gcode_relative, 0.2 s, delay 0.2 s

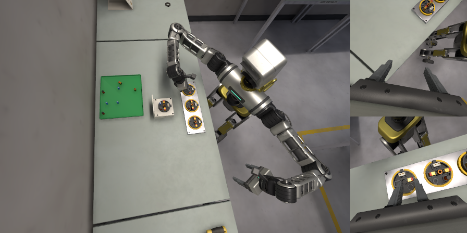R 237 -232 74, -44 29 -85, 55 83 0, 30. L 379 306 177, 0 -42 -91, -100 -1 0, 84. Base. Camera 700 60 953, -29 -21 -93, -77 63 10

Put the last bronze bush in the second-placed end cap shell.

T1 G91 G1 X39.0 Y-34.3 Z0.6 A0.2 B0.0 C-8.3 S31.4
